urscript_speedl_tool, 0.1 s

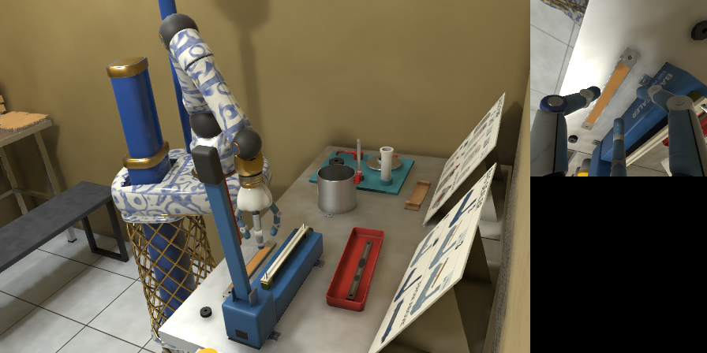R -76 659 971, 3 100 -6, 89 -5 -46, 59, tips 0 -38 146, 32 19 146, -32 19 146. Base. Camera 1533, -4 45 89, 100 10 0

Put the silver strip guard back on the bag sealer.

speedl(in_tool([0.009, -0.004, 0.043, 0.11, 0.06, -0.02]), a=5)
rq_move(149)
set_thumb([0.000, 0.000, 0.000])
set_index([0.000, 0.000, 0.000])
set_middle([0.000, 0.000, 0.000])
set_base([0.000, 0.000, 0.00])
